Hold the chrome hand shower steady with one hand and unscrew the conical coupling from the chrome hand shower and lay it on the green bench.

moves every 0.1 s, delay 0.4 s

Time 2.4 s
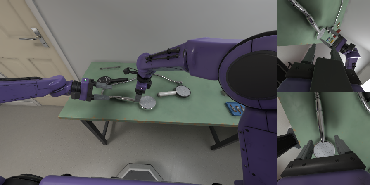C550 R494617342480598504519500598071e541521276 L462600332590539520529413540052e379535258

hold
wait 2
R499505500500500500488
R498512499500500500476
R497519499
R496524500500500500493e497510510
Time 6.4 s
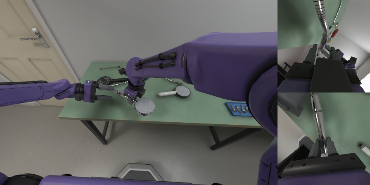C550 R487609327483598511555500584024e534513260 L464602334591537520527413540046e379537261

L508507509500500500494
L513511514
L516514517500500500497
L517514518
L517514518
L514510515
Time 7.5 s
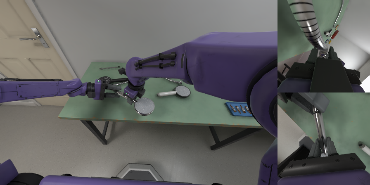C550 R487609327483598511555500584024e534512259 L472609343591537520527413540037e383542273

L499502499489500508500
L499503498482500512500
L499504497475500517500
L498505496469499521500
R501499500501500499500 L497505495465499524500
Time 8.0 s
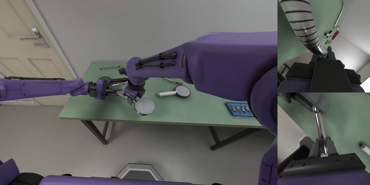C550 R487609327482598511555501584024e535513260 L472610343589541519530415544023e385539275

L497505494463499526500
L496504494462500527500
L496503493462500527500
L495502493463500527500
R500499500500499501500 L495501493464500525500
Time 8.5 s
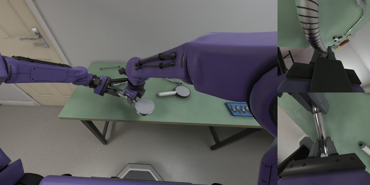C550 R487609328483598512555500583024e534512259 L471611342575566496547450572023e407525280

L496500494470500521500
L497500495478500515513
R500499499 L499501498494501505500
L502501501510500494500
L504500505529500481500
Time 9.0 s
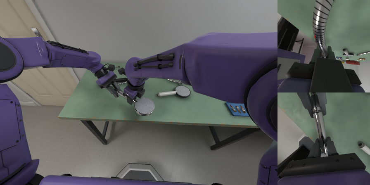C550 R487609328484598512555499583024e534513259 L469612339550576459554509583023e427527291

L505498508544500471500e453477466
L505496509554501465500e431488462
L505494510558501462500e412510464
L506492509560500461500
L506491507559500461500
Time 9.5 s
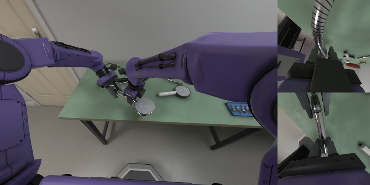C550 R487609327483598512555500584024e534512259 L470612340558576470555491583036e422525287

L505489505558499461500
L502487504556499463500e429604481
L497488504548498468500e458587489
L495490504538497476464
L496495502519498488500
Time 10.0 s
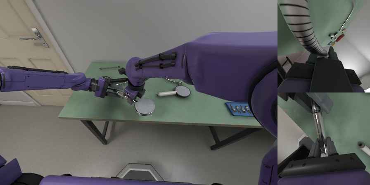C550 R488609327483598512555500584024e535512259 L473609343591538518528413541036e385541276

L498500501500498500500
L499504500480500512500
L500508499466500522500e519443503
L499510498457500529500e540418510
L496510497453500532500e563405515
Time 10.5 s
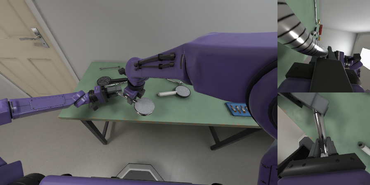C550 R487609327483598512555500583024e534512259 L473607344596500528500400499024e374564272

L494509496451500534500e583408518
L493508495450499535500
L493506494450499536500
L493505492451500535500
L494504492451500535500
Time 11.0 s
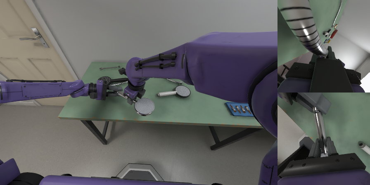C550 R487609327483598512555500583024e534512259 L472610343588544515532419550024e389536276

L494502491452500534500
L494501492459500529500
L496500494470500522513
L498501497488500509500
L500501501506501497500
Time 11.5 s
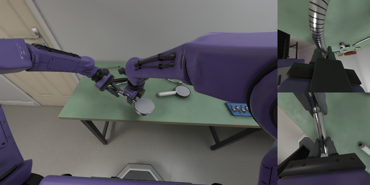C550 R487609328483598512556499583024e534512259 L470612340559576471555489583023e422524287

L503500504526501483500
L505499507542501472500
L506497509553500465500
L506495509558500462500
L506492509559500461500e399536468
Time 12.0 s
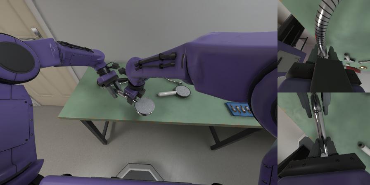C550 R487609327483598512555500584024e534512259 L469612339550577460555507583036e427527290

L506490507559500461500
L506488506558500461500
L503488504557499462500
L498488504549498468500
L494490504539497475464
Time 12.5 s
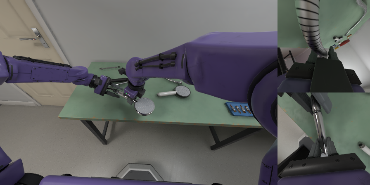C550 R487609328483598512555500584024e535512259 L472610343586550511537425555036e393532277

L494494503520497487500
L497500502501498498500
L498504501482500511500
L498508499467500521500e518443503
L498510498457500528500e537418509
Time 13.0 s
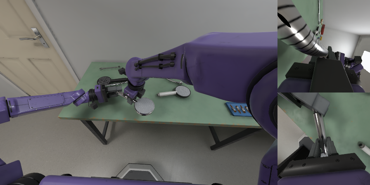C550 R487609328483598512555499583024e534513259 L473606344596500528500400498025e374565272

L496510498452499533500e560404515
L494509497451499535500e579407518
L493508496450499535500e592421521
L492507494450499535500
L492506493450500535500
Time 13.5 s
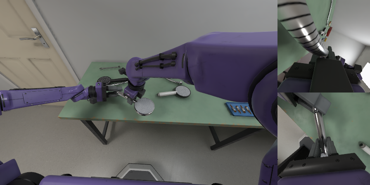C550 R488609327482598511556500583024e535512259 L473609343592533521524410537025e382545274

L492504492450500535500
L493502491451500534500
L494501492458500530500
L495500494467500524500
L496500496479501516500
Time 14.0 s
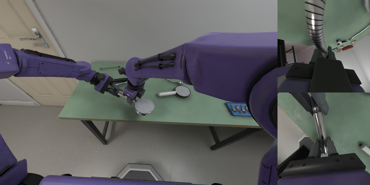C550 R487609328483598512556500583024e534512259 L470612341567573483552471580024e415524284

hold
hold
hold
hold
L499500502507501496512
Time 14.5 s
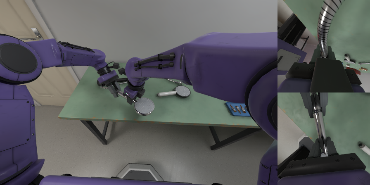C550 R487609328483598512556500583024e534513259 L469612338544575450553523582024e429530293

L500500505517501489500
L501498507532500479500
L502496509545500470500
L502494509554500465500
L502492508558500462500e411510461
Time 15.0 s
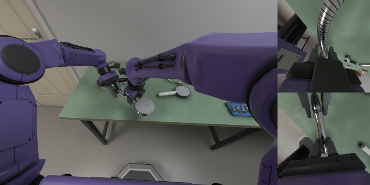C550 R487609327483598512555500584024e534512259 L468612339546576454554517582035e428529292

L502491507559500462500e398540464
L502491505559500461500e394574468
L501490503558500462500
L498490502556499463500e429605478
L494491502548498468500e458587487
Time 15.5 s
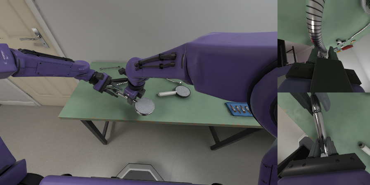C550 R487609328483598512555500584024e534512259 L470610343580560504543438565035e400527278

L492494502537497476464
L493497502518498488500
L496500501500499500500
L498502500480500513500
L498504499466500522500
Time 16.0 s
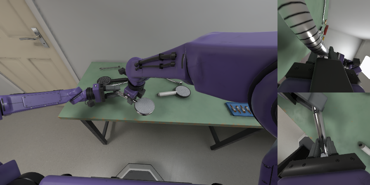C550 R487609327483598512555500584024e535512259 L470607343596504527503400503023e373562271

L498505499456499529500e538418508
L496505499453499532500e561405515
L495505499452499534500
L494504499452499534500
L494503497451499534500
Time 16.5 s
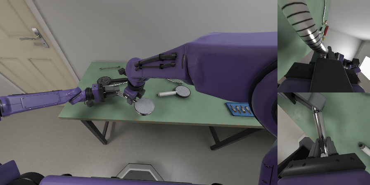C550 R487609327482598512555500584024e535512259 L470608343594524524517405527023e377551271

L494502497451499534500
L495502496451500534500
L496501496453500533500
L496500497460500528500
L497500498470500521513
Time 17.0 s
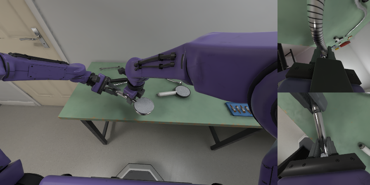C550 R487609328482597513555499583024e534512259 L468609342572569491550458576023e409523280

L498500499488501509500
L499500501506501496500
L502500502526501482500
L503499503542500471500
L503498504553500465500
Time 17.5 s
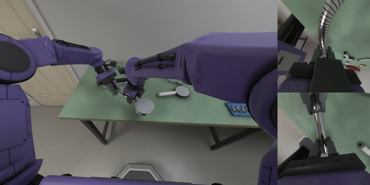C550 R487609327483598512555500583024e534512259 L467610340546576453554519582036e428530292

L503497505558500462500e413505458
L503496505560500461500
L504495504560500461500
L504494502558500461500
L502492501557499463500e427606478
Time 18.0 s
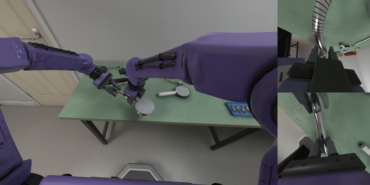C550 R487609328483598512555500584024e534512259 L468609342572569492550457575036e408524281

L498493502549498468500e456589487
L495494503539497475464
L495497502520498487500
L497499501502499498500
L499502500482499511500
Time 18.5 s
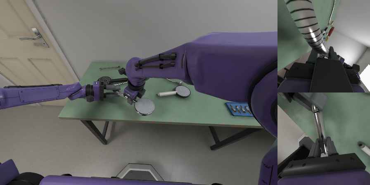C550 R488609327483598512555500584024e535512259 L470607343596514525510402515036e375556271

R502499499500501500500 L499504499467500522500
L499505499457499529500e536419507
R501499500 L497505499453499532500e560405515
L496505499452498534500
L495504498451499534500
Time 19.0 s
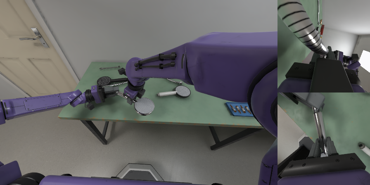C550 R487609327482598512555500584024e535512259 L469607343596512527509401513023e374558270

L495503497451499534500
L496503496451499534500
L496502496452499534500
L496501496453500533500
L497500496459500529500
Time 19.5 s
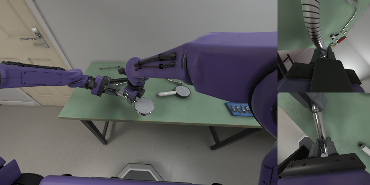C550 R487609328482598512555500583024e534512259 L468609342578562500545443568023e402526278

L497500497469500523513
L498500499486501511500
L500500500504501498500
R500499499 L503500501524501483500
L503499503541500472500
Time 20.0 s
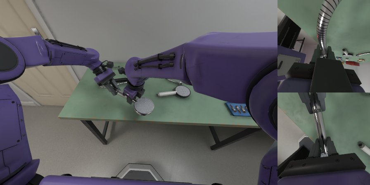C550 R487609328483598512556499583024e534512259 L467609340548576456554513583028e427528291

L503498505552500465500
L503497505558500462500e415503458
L503496505560500461500
L504495503560500461500
L504494503558500461500
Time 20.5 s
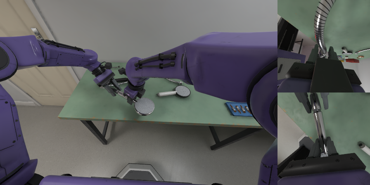C550 R487609328483598511555500583024e534512259 L467609342564574479554477581036e416524284

L502493502557500462500e423607479
L498493502550498467500e453592488
L495494503540497474464
L495496502522497486500
L497499501504498498500
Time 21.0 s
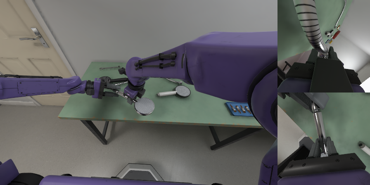C550 R488609328483598512555500583024e535512259 L470608343594527522520407530036e379548272

L498502500484499510500
L499504500468500521500
L499505499458499528500
L497505499453499532500e557407513
L496505499452498533500e578408518
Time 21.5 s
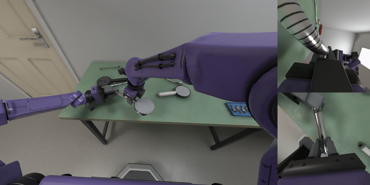C550 R487609327482598512555500584024e535512259 L469607343596503528503400503023e373562270

L495504498452499534500
L495503498452499534500
L495503497452499534500
L495502496451499534500
L496501495452500534500
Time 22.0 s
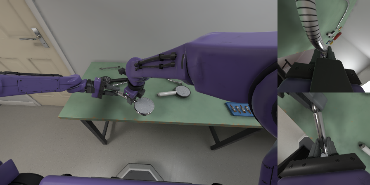C550 R487609328482598512555500583024e534512259 L469609343584553509539429559023e394530276

L496501496458500530500
L497500497467500524500
L497500498479500515500
L498500499489501508500
hold
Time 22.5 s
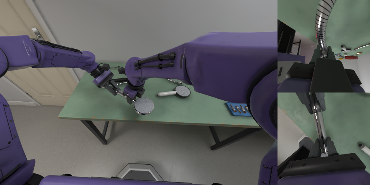C550 R487609328483598513556499583024e534512259 L467609341553576464555501584023e424526289

hold
hold
hold
L499501502508501495513
L499501503517501488500
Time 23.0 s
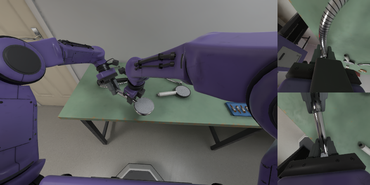C550 R487609328482598512556500583024e534512259 L467609340543575449553524581023e429531294

L501500504532501478500
L502499504545500470500
L503498504554500464500
L503497504558500462500e412507459
L504496504559500461500
L504495504559500461500
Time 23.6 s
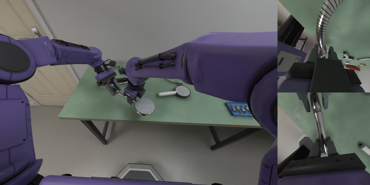C550 R487609327483598511555500583024e534512259 L467610341554577465555499583036e421525287

L504493503558500461500
L501492502556499463500e429605480
L497493502548498468500e457586487
L495494502537497476464
L496497502519498488500
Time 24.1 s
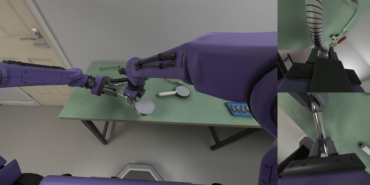C550 R487609328483598512555500583024e534512259 L469609343589544515532418548036e383541273

L498500501500499500500
L499502501480499513500
L499504500466499523500
L498505499457499529500e539419508
L496505499453499532500e562407515
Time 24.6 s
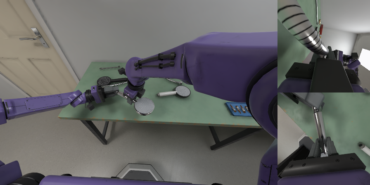C550 R487609328483598511554500584024e534512259 L469606343596499528499400498023e373563271

L495505499452498533500e581411520
L495504498451499534500e591428523
L495504497451499534500
L495503496451499535500
L495502496452500534500
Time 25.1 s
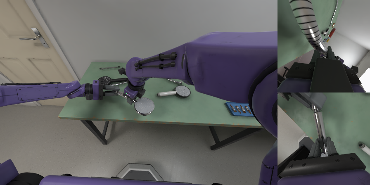C550 R487609327482598512555500583024e534512259 L469608343590540517529415545023e389535274

L496501496453500533500
L496500496460500529500
L497500497470500522513
L498500499488500510500
L500500500505501497500
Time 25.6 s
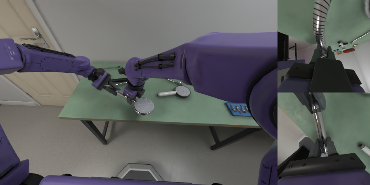C550 R487609328482598513556499583024e534512259 L467610342562575476554481582023e421525287

L503500502526501482500
L503499503542501471500
L503498505553500465500
L503497505558500462500e414505458
L503496504559500462500
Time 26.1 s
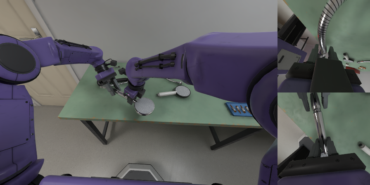C550 R487609327483598511555500583024e534512259 L466610341548576457554513583036e425528290

L504495503559500461500
L504494502558500461500
L502493502557500462500e425606480
L497493503549498468500e454588487
L494494503539497475464
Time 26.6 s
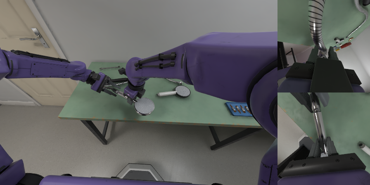C550 R487609328483598512555500583024e534512259 L468609343582556507541432561036e392531275

L495497502520497487500
L498499501502498498500
L500502500482500511500
L501504499467500522500
L500505498457500529500e538419509
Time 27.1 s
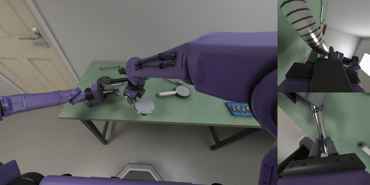C550 R487609327483598512555500583024e535512259 L469606344596502527502400501036e373563271

L499505498453499532500e561406515
L497505498452499533500
L497504497451499534500
L496504497451499534500
L496503496451499535500
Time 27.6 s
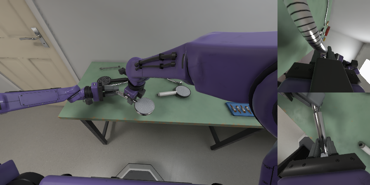C550 R488609327483598512555500583024e535512259 L469608344593529523521407531023e382543272

L497502495451500535500
L497501495452500534500
L497501495459500529500
L498501496469500523513
L499501498486500511500
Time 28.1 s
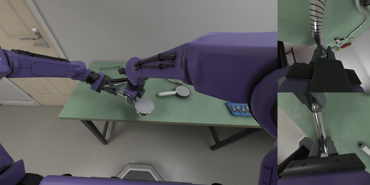C550 R487609328483598512556499583024e534512259 L467609342569571487551464578023e415523283

L501500500504500498500
L502499502524500483500
L502499503541500472500
L502498505552500466500
L502497505558500463500e417501458
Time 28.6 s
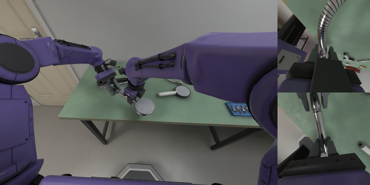C550 R487609327483598511555500583024e534512259 L466610341545576453554519582036e428530292

L503496505560500462500
L504495504560500461500
L504494503559500461500
L502493502558500461500e422606479
L497493502551498467500e451591486
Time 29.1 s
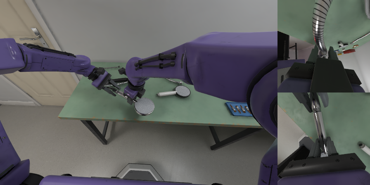C550 R487609328483598512555500583024e534512259 L467609343575566496548450572036e402526278

L494494503540497474464
L495496502521497487500
L498499501502498499500
L499503500482499512500
L499505499467500522500
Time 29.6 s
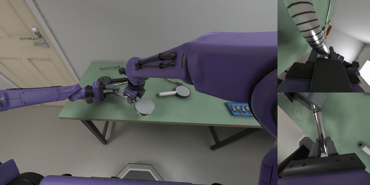C550 R488609327483598512555500583024e535512259 L469607343596509526507401509036e374560271

L499505499457499528500e538420508
L497505499453499532500
L496505499452499534500
L495504498452499534500
L495504497452499534500
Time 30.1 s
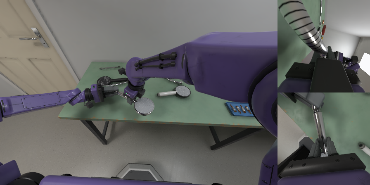C550 R487609327482598512555500584024e535512259 L469607343595518525513403519023e377550271

L495503496452499534500
L496502496452500534500
L496501495452500534500
L497501496459500530500
L497500497468500523500
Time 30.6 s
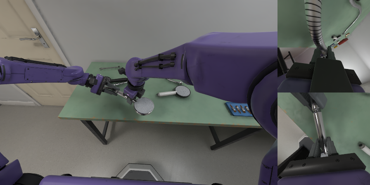C550 R487609328482598512555500583024e534512259 L467609343576565496547449572023e409523280

L497500498480500515500
hold
hold
hold
hold
